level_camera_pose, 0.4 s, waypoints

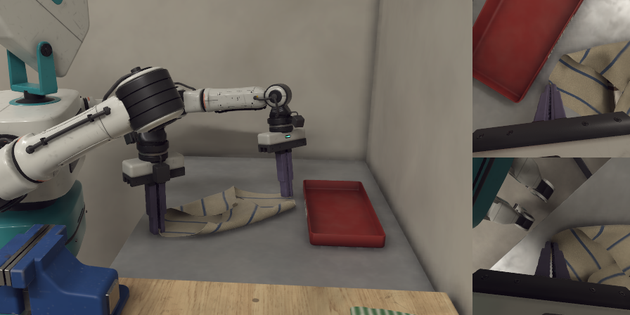R -178 492 1035, 0 100 0, 81 0 58, 5. L 137 490 1251, 10 98 -15, -81 0 -58, 2. Base. Camera 505, 0 30 95, 100 0 0
R455623509500600500581500558005 L534623563510598485419500442002 B500500500

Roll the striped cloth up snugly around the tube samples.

R457624510500600500581500558000 L533624562510598485419499442000
